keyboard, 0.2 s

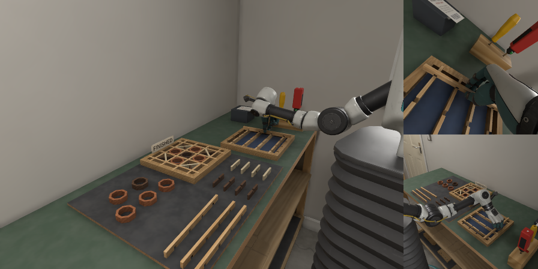R 317 429 1142, -5 100 4, 57 -1 82, 4, tips 14 38 124, 22 57 126, 4 57 125, -10 40 66, -21 39 59. Base. Camera 469, -1 36 93, 100 2 0

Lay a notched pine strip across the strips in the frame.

> a1 i1 l1 x4
